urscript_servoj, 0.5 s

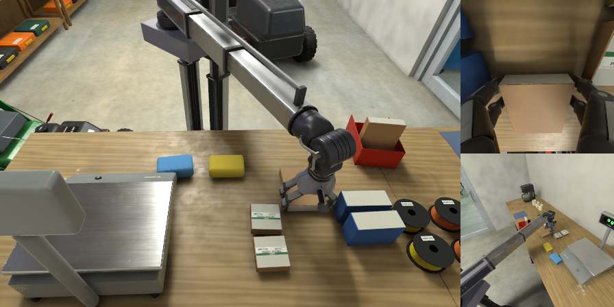R joints -70 294 318 4 -99 115, 401 994 21, -13 -12 -98, 71 -71 0, 106, tips 18 -62 148, 18 60 147, -18 60 147, -18 -61 147. Torso joints 813. Camera 896 1151 670, -53 -47 -71, -68 73 1
servoj([-1.2132, 0.294, 0.318, 0.0765, -1.7275, 2.0073])
rq_move(41)
set_thumb([0.018, -0.062, 0.148])
set_index([0.018, 0.060, 0.147])
set_middle([-0.018, 0.060, 0.147])
set_ring([-0.018, -0.061, 0.147])
set_torso([0.813])

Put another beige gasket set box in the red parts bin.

rq_move(72)
set_thumb([0.018, -0.058, 0.148])
set_index([0.018, 0.053, 0.148])
set_middle([-0.018, 0.053, 0.148])
set_ring([-0.018, -0.052, 0.148])
set_torso([0.854])
